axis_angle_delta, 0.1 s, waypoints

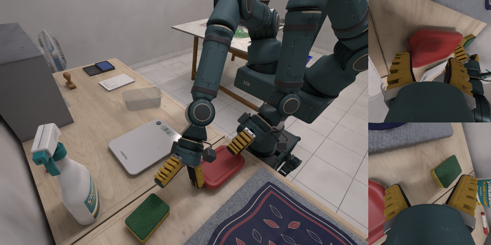R 754 72 57, 62 34 -70, 78 -27 56, 85. L 540 89 57, 66 -18 -73, 75 16 64, 63. Camera 929 263 502, -52 -55 -66, -75 66 4

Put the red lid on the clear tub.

right position: -0.4 -0.9 2.9; rotation: 0.40 0.92 0.05 1.2; gripper: 8.7
left position: 0.2 -0.9 3.1; rotation: 0.35 -0.91 -0.24 0.9; gripper: 5.9
